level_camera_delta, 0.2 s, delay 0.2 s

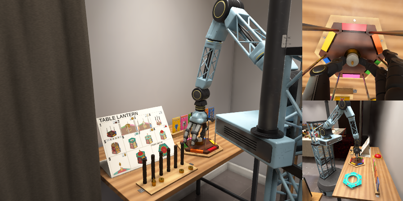R 288 511 1239, -1 100 0, -76 -1 -65, 32, tips 0 -29 176, 30 95 176, 0 26 177, -30 95 176. Base. Camera 1377, 0 21 98, 100 2 0

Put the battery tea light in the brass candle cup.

R500501500500500500504t500498500i500501500m500502500r500501500 B500500500
